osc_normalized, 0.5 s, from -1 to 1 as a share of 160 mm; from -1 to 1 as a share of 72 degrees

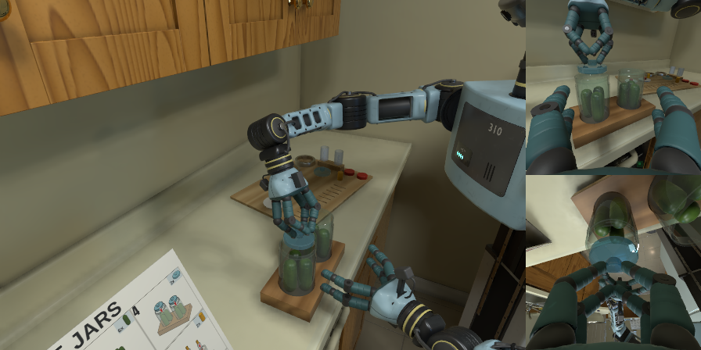R 501 70 197, -31 39 -87, -77 -64 -1, 16, tips 18 -15 131, 19 17 131, -19 6 128, -19 -6 128. L 406 129 137, 53 -85 0, -85 -53 0, 112, tips 19 66 131, 19 -66 131, -19 -66 131, -19 66 131. Base. Camera 576 637 622, 1 -89 -46, -100 0 -3

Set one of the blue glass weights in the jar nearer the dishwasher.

[0.020, -0.012, -0.230, 0.002, 0.023, 0.000, 0.97, 0.000, 0.000, 0.000, 0.000, 0.000, 0.000, 0.000, 0.000, 0.000, 0.000, 0.000, 0.000, 0.000, 0.000, 0.000, 0.000, 0.000, 0.000, -1.00, 0.000, 0.000, 0.000, 0.000, 0.000, 0.000, 0.000, 0.000, 0.000, 0.000, 0.000, 0.000, 0.000, 0.000, 0.000]
